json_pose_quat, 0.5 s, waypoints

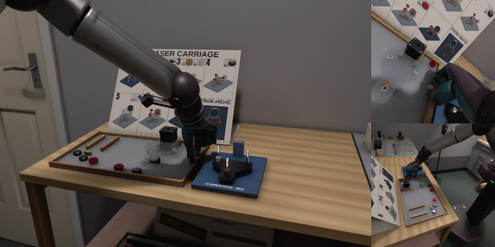R 671 -143 21, 0 0 -100, 99 12 0, 11, tips 15 28 124, 15 65 125, 7 43 74, -9 41 66, -21 39 59. Camera -26 -503 388, 83 46 -33, 48 -88 -2
{"arm": {"position": [0.671, -0.143, 0.021], "rotation": [0.000, -0.664, -0.748, -0.002], "gripper": 0.011, "thumb": [0.015, 0.028, 0.124], "index": [0.015, 0.065, 0.125], "middle": [0.007, 0.043, 0.074], "ring": [-0.009, 0.041, 0.066], "little": [-0.021, 0.039, 0.059]}}

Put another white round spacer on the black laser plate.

{"arm": {"rotation": [0.000, -0.665, -0.747, -0.003], "gripper": 0.000, "thumb": [0.015, 0.034, 0.124], "index": [0.017, 0.054, 0.126], "middle": [0.007, 0.043, 0.073]}}
